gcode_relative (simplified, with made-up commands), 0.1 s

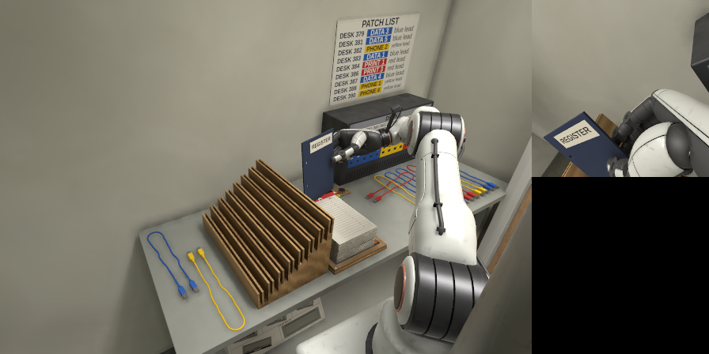R 623 -218 213, -32 92 -23, 95 30 -9, 6, tips 21 52 176, 33 81 178, 9 79 178, -14 57 93, -30 55 85. Base. Camera -100 373 705, 76 -37 -53, -44 -90 -1

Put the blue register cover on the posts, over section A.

G91 G1 X0.3 Y0.2 Z-0.7 A0.4 B0.3 C-0.2 S0.0
M100 (thumb) 0.1 1.2 0.0
M100 (index) 0.0 -1.5 0.0
M100 (middle) 0.0 -2.0 0.1
